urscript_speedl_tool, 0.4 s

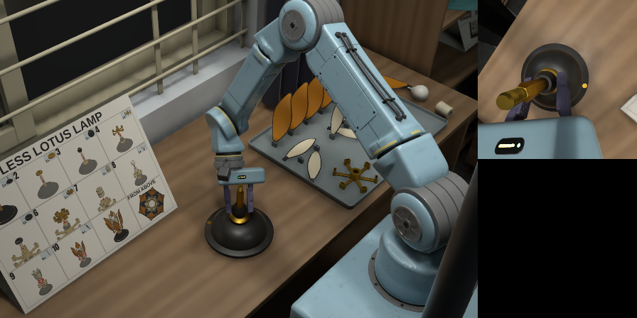R 2 1055 992, 6 78 -63, -99 -1 -12, 37. Base. Camera 1139, 1 67 74, 100 -2 0

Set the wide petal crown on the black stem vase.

speedl(in_tool([0.000, 0.000, 0.000, 0.00, 0.00, 0.00]), a=5)
rq_move(99)
set_base([0.000, 0.000, 0.000])
